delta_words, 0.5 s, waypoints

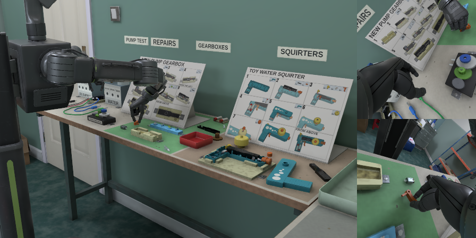R -192 495 1622, 0 100 0, -100 0 -4, 0, tips 12 31 105, 13 48 106, 5 37 54, -8 34 49, -18 33 44. L -412 386 1813, 0 100 0, -94 0 -34, 20, tips 13 -17 104, 13 -62 105, 5 -37 62, -8 -34 55, -18 -33 50. Base. Camera 1323, 0 29 96, 100 1 0

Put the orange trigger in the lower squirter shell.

R up 57 tipaway 0t501511496i502488496m500501498r499502498l500502499 L right 0 tipaway 0 open 1t500500500i500501500m500500500l500500498 B500500500
